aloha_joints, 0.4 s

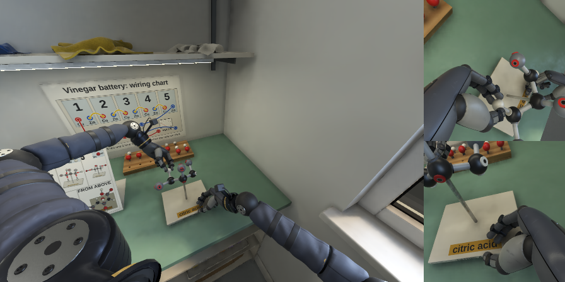R joints 57 -3 -86 80 65 -39 57, 368 289 35, -55 50 -67, 75 64 -14, 21, tips 15 29 125, 23 65 126, 6 64 125, -10 40 66, -22 39 59. L joints 86 99 -96 91 129 -75 21, 367 464 152, -31 -79 -53, -78 -10 61, 12, tips 16 -33 124, 24 -60 126, 6 -61 125, -10 -43 56, -22 -42 51. Torso joints 710. Base. Head 36 34. Camera 120 51 591, 68 49 -55, 58 -81 0
[1.508, 1.722, -1.674, 1.584, 2.245, -1.302, 0.366, 0.13, 0.016, -0.033, 0.124, 0.024, -0.060, 0.126, 0.006, -0.061, 0.125, -0.010, -0.043, 0.056, -0.022, -0.042, 0.051, 0.989, -0.051, -1.496, 1.404, 1.138, -0.678, 0.996, 0.22, 0.015, 0.029, 0.125, 0.023, 0.065, 0.126, 0.006, 0.064, 0.125, -0.010, 0.040, 0.066, -0.022, 0.039, 0.059, 0.710, 0.000, 0.000, 0.000, 0.624, 0.589]

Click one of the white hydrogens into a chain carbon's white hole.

[1.504, 1.725, -1.676, 1.605, 2.243, -1.295, 0.378, 0.00, 0.018, -0.051, 0.118, 0.021, -0.048, 0.122, 0.006, -0.052, 0.122, -0.011, -0.043, 0.055, -0.021, -0.041, 0.051, 0.982, -0.059, -1.509, 1.357, 1.169, -0.694, 0.961, 0.30, 0.015, 0.028, 0.125, 0.023, 0.065, 0.126, 0.002, 0.079, 0.131, -0.010, 0.040, 0.066, -0.022, 0.039, 0.059, 0.709, 0.000, 0.000, 0.000, 0.623, 0.590]
